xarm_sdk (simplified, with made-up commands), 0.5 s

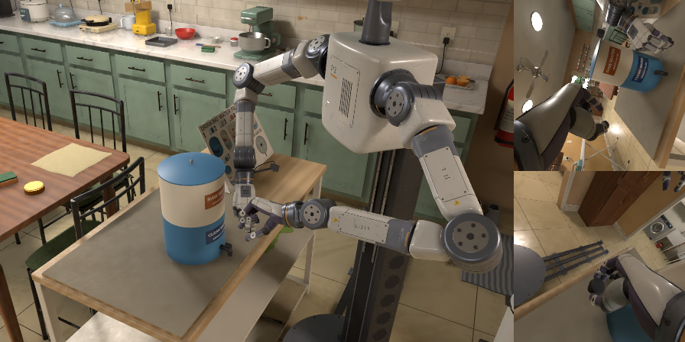R 336 -136 888, 0 0 -100, 26 97 0, 28, tips 15 25 124, 24 69 125, 6 69 125, -10 43 56, -22 42 51. L 437 139 1080, 65 -17 -74, -16 92 -35, 13, tips 15 -28 124, 15 -67 126, 6 -44 74, -10 -40 66, -22 -39 59. Base. Camera 722 1020 1776, -29 -82 -49, -95 32 3
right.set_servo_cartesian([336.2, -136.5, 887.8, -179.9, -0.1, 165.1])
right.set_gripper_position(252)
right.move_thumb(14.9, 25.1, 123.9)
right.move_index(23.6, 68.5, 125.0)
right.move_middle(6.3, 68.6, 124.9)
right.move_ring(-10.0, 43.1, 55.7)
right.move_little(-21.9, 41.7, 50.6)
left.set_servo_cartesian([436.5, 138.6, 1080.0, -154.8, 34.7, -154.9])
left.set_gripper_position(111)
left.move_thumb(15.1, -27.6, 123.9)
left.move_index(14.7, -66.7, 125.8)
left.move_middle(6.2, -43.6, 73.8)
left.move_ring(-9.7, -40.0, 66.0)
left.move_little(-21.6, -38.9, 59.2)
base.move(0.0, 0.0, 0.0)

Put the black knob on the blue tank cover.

right.set_servo_cartesian([323.3, -125.2, 1011.9, -179.9, -0.2, 165.1])
right.set_gripper_position(120)
right.move_thumb(16.0, 38.3, 120.7)
right.move_index(22.7, 61.7, 123.4)
right.move_middle(6.2, 62.7, 123.0)
right.move_ring(-10.1, 43.3, 55.6)
right.move_little(-21.2, 40.8, 51.2)
left.set_servo_cartesian([436.4, 138.8, 1080.0, -154.8, 34.7, -154.9])
left.set_gripper_position(112)
left.move_thumb(15.1, -27.5, 123.9)
left.move_index(14.5, -67.1, 125.2)
left.move_middle(6.1, -43.9, 73.3)
left.move_ring(-9.8, -39.9, 65.9)
left.move_little(-21.3, -39.0, 58.9)
base.move(0.0, 0.1, 0.0)
